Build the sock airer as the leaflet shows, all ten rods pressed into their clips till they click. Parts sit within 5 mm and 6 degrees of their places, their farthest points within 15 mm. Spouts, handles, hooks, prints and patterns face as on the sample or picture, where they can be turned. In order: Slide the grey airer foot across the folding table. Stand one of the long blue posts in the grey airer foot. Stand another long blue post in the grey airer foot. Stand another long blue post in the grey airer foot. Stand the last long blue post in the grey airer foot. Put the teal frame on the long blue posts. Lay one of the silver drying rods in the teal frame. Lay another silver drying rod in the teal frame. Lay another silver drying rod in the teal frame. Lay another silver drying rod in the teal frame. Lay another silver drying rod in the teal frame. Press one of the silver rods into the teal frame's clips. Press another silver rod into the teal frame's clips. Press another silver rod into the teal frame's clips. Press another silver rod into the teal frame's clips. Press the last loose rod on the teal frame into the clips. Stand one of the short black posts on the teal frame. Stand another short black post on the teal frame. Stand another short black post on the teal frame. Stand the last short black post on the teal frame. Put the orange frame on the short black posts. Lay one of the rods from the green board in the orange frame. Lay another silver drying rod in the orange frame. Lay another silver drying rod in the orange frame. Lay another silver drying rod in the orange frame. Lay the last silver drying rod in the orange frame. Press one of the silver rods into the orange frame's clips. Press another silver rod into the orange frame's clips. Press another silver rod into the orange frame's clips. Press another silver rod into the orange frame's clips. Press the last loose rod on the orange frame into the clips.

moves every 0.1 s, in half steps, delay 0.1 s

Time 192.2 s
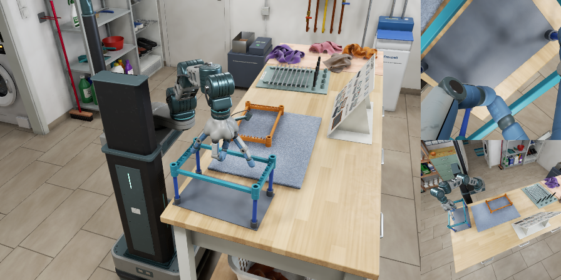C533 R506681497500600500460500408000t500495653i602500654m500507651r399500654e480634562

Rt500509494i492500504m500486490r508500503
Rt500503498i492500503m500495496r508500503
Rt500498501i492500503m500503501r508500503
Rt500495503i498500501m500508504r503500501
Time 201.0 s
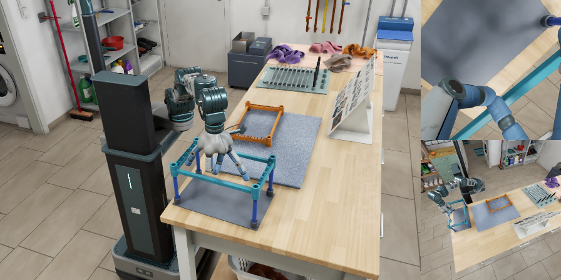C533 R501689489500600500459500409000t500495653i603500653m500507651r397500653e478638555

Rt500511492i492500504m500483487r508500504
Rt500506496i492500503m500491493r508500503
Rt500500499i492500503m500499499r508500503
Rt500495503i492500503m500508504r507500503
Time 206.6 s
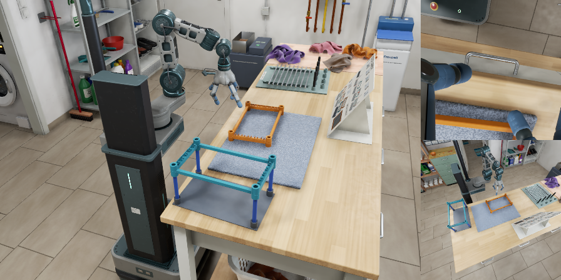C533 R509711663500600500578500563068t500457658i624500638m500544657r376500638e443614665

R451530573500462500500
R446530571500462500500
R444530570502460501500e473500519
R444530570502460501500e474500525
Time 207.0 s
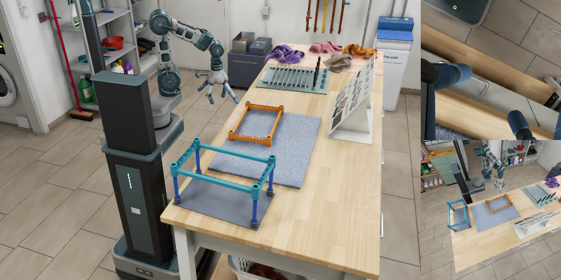C533 R499717679500600499556501583068t500457658i624500638m500544657r376500638e438614667

R443530569501460498500e476500521
R444530567501460498500e480502519
R444530567500460500500e484504521
R443528569500460500500
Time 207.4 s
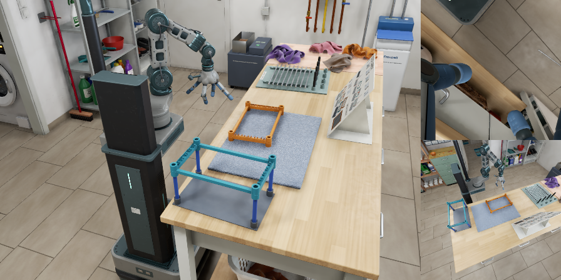C533 R487724693500600500530500595068t500457658i624500638m500544657r376500638e434615672

R443530569502460501500
R445530568502462501500
R444530567502460501500
R443530569500460500500
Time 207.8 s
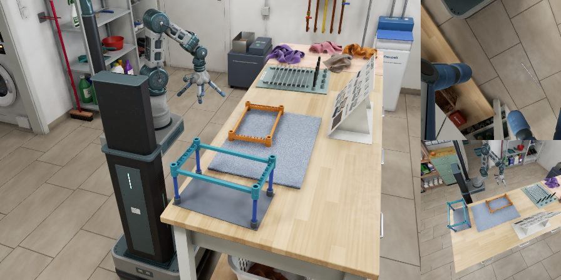C533 R476730708500600500501500600068t500457658i624500638m500544657r376500638e434616677

R443530569500460500500
R444530570502460501500
R443530569502460501500
R444530567503462499500
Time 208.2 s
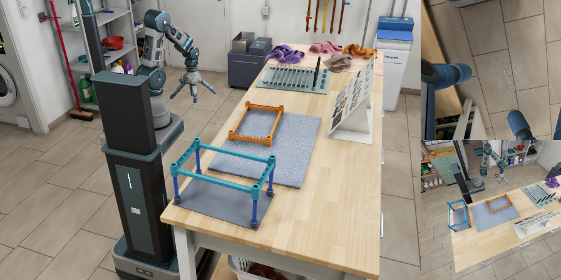C533 R464737723500600500472500596068t500457658i624500638m500544657r376500638e434619687

R444530567501462498500
R444530567500460500500
R451526557502466501500
R463520545502474501500
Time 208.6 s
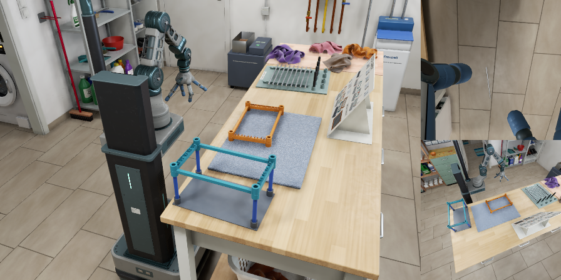C533 R453743738500600499446501584068t500457658i624500638m500544657r376500638e432623697

R478510527502484501500
hold
hold
hold
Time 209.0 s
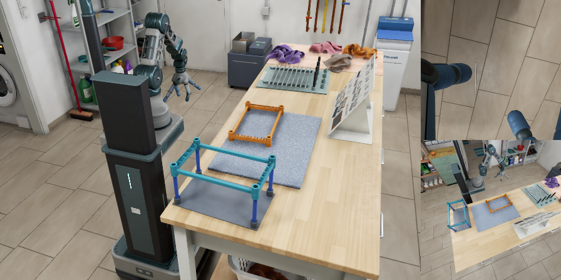C533 R449745742500600500438500578068t500457658i624500638m500544657r376500638e431624700

hold
hold
B504500500
B513500499
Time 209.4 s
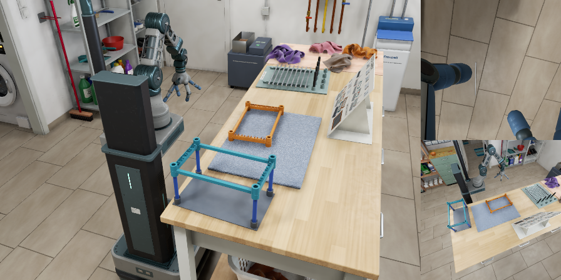C533 R449745743500600500438500579068t500457658i624500638m500544657r376500638e431624700

B524500497
B533500496
B542500495
B550500494
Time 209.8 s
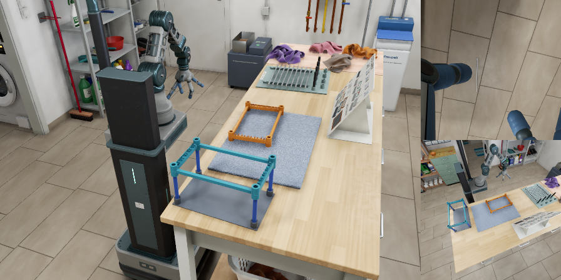C533 R455745755500600500439500579068t500457658i624500638m500544657r376500638e437624713

R501502503 B556500493
B561499493
B565499493
B567500495
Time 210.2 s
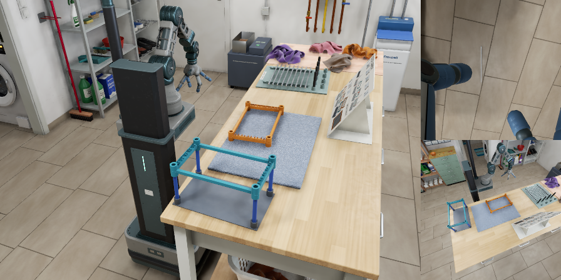C533 R467745779500600500441500581068t500457658i624500638m500544657r376500638e448624738

B568500495
B567500493
B564499493
B560499494
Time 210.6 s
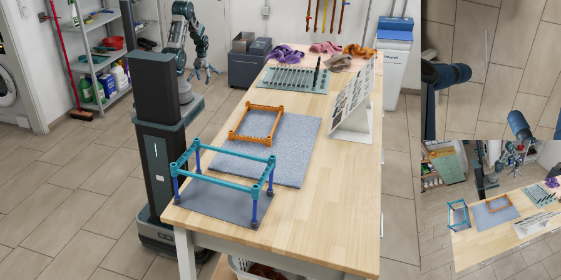C533 R481745806500600500442500581068t500457658i624500638m500544657r376500638e461624764

B555500495
B548500497
B540500496
B531500496
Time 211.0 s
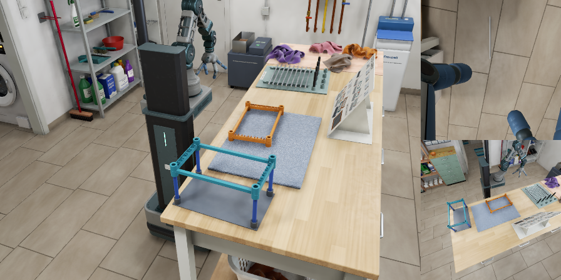C533 R491745825500600500443500582068t500457658i624500638m500544657r376500638e470624784

B521500498
B511500499
hold
hold
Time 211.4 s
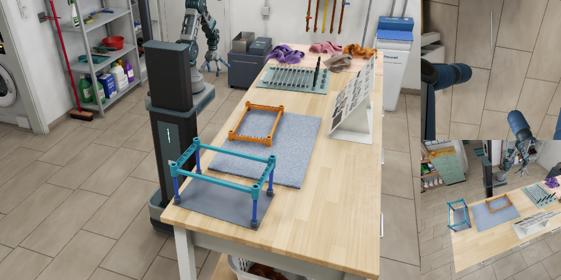C533 R494745831500600500444500583068t500457658i624500638m500544657r376500638e473624789

hold
hold
hold
R500502500
R500510500e500510500
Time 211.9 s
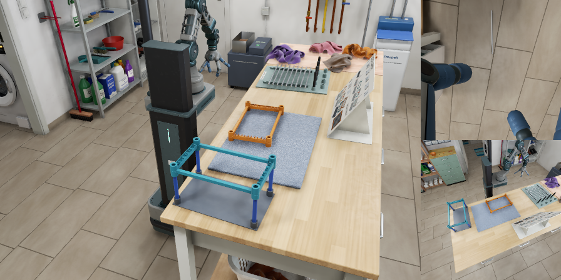C533 R494745830500600500444500583068t500457658i624500638m500544657r376500638e473624789

R500516500e500518500
R500522500e499524497
R500528500e500530500
R500536500e500536500
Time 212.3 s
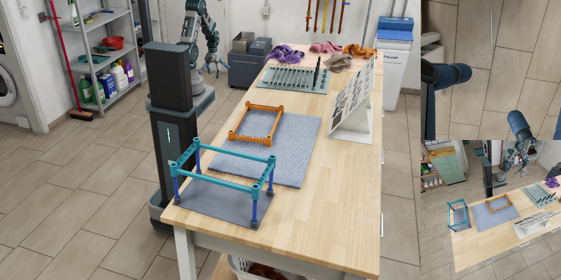C533 R493750831500600500444500583068t500457658i624500638m500544657r376500638e473629789

R500542500e500540500
R500546500e501544503
R503552499e503546506
R503546499e502544504
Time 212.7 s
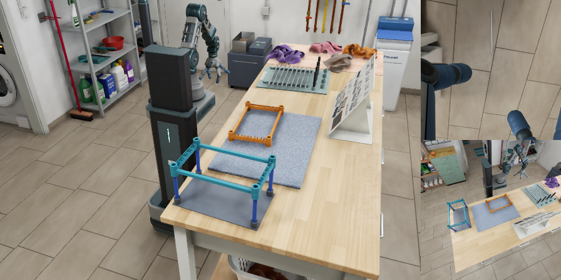C533 R494760831500600500443500582068t500457658i624500638m500544657r376500638e473638790

R500544500e502542501
R500540500e501542498
R500544500e500544500
R500544500e500544500
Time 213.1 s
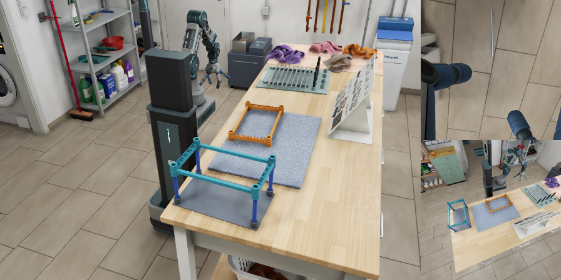C533 R494769830500600500444500583068t500457658i624500638m500544657r376500638e474648790

R500544500e500544500
R500544500e500544500
R500540500e498542499
R500538500e498540499
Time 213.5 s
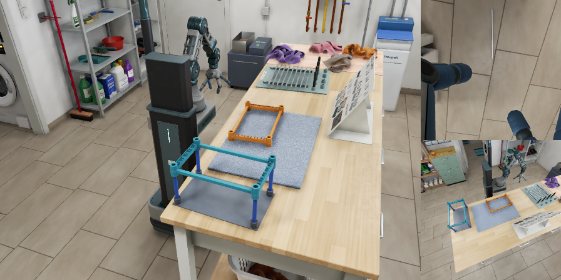C533 R494779831500600500444500583068t500457658i624500638m500544657r376500638e474657790

R500538500e498540499
R500544500e500542500
R498544499e500544500
R500544500e500544500
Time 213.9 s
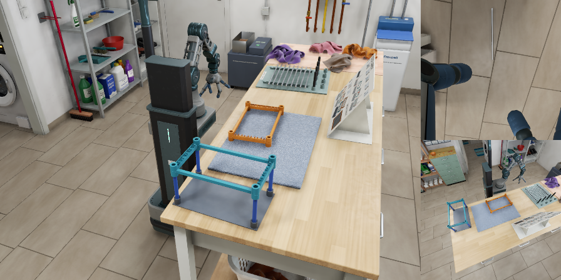C533 R494787831500600500443500583068t500457658i624500638m500544657r376500638e474666790

R500542500e500544500
R500542500e500542500
R500540500e500542500
R500540500e500542500
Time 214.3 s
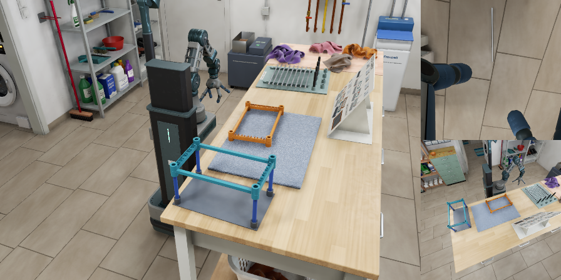C533 R494796831500600500444500583068t500457658i624500638m500544657r376500638e474675790

R500544500e500544500
R500544500e500544500
R500546500e500544500
R500542500e500544500
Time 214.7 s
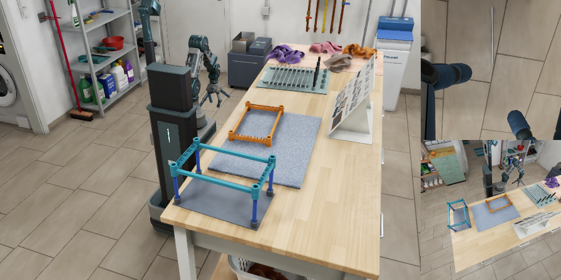C533 R493806831500600500443500583068t500457658i624500638m500544657r376500638e474684790

R500544500e500544500
R500542500e498542499
R500542500e500542500
R501540498e501540498
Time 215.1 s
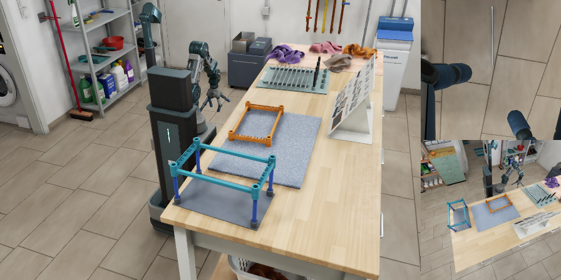C533 R493815831500600500443500582068t500457658i624500638m500544657r376500638e473693790

R503542499e501542498
R500544500e500544500
R500544500e500544500
R500544500e500544500
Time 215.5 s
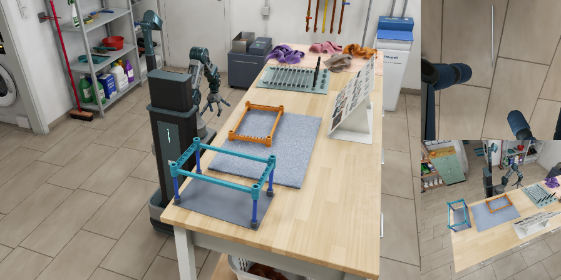C533 R494824830500600500443500582068t500457658i624500638m500544657r376500638e474702790

R500542500e500544500
R500542500e498542499
R500542500e500542500
R500544500e502542501
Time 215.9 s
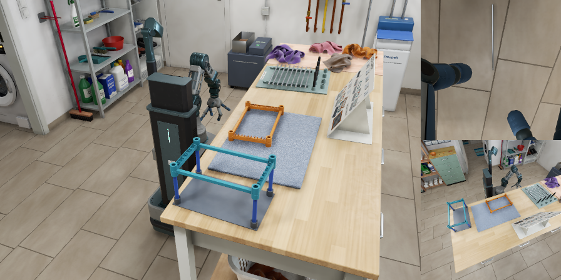C533 R494833831500600500443500582068t500457658i624500638m500544657r376500638e474711790

R500542500e500542500
R500540500e498542499
R500536500e498540496
R500530500e495538493
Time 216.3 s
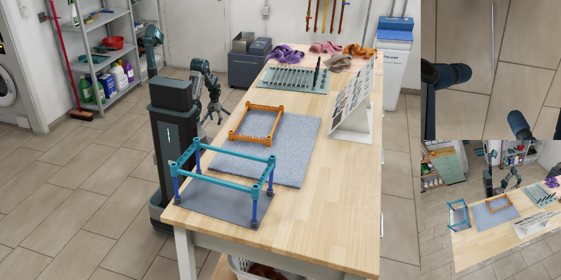C533 R494841831500600500443500583068t500457658i624500638m500544657r376500638e473720790

R500522500e497528494
R500516500e499518497
R500510500e502510501
R500506500
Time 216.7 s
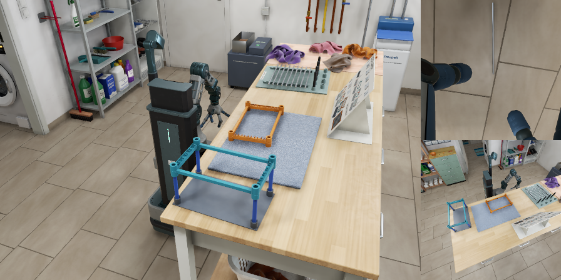C533 R494845831500600500444500583068t500457658i624500638m500544657r376500638e473724789

hold
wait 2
R500506500
R500518500e500518500
R500532500e498534499
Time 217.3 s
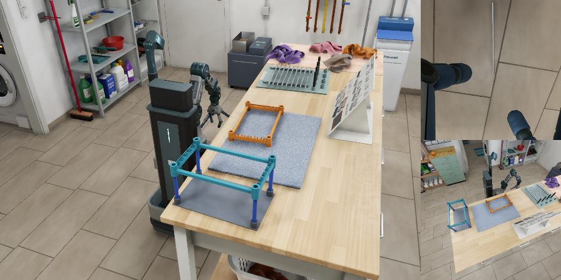C533 R494846831500600500443500583068t500457658i624500638m500544657r376500638e473726790

R500544500e500544500
R500554500e503548506
R500554500e503548506
R500546500e501544503
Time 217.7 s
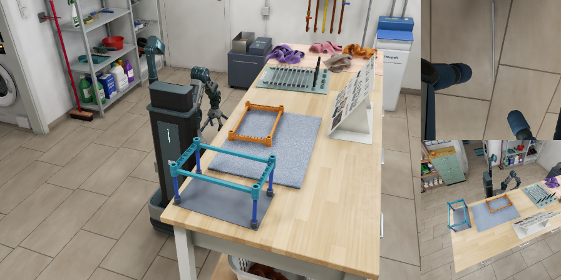C533 R494856830500600500444500583068t500457658i624500638m500544657r376500638e474736790

R500540500e500542500
R500542500e498542499
R500542500e498542499
R500542500e500542500
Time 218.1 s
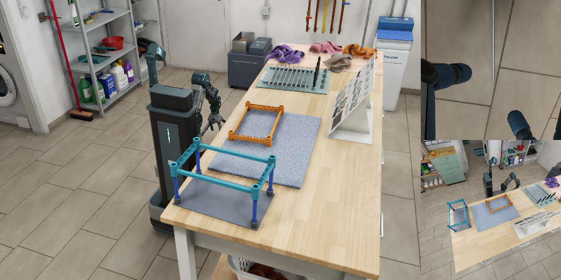C533 R494865831500600500443500582068t500457658i624500638m500544657r376500638e473744790

R500542500e500542500
R501542498e501542498
R501540498e501542498
R500534500e499540495
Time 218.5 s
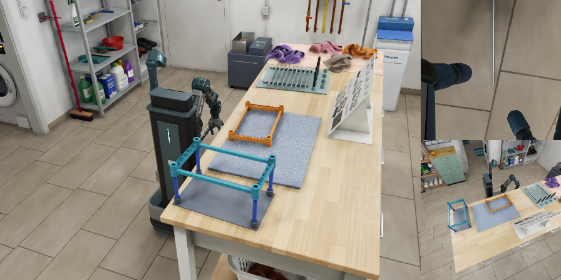C533 R494874830500600500444500583068t500457658i624500638m500544657r376500638e474753790

R499522502e495530493
hold
R500502500
hold
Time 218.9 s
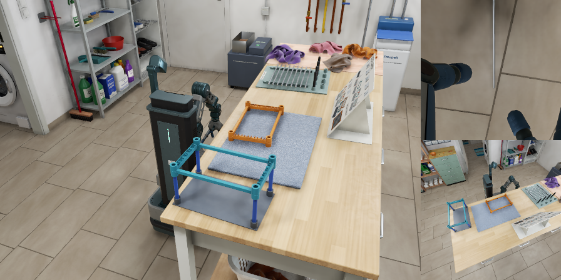C533 R494878831500600500443500583068t500457658i624500638m500544657r376500638e473757789

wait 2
Rt500499500m500501501
Rt500490503i495500505m500510503r505500505
Rt500473504i484500512m500527504r516500512
R500500500t500460501i475500516m500541501r525500516
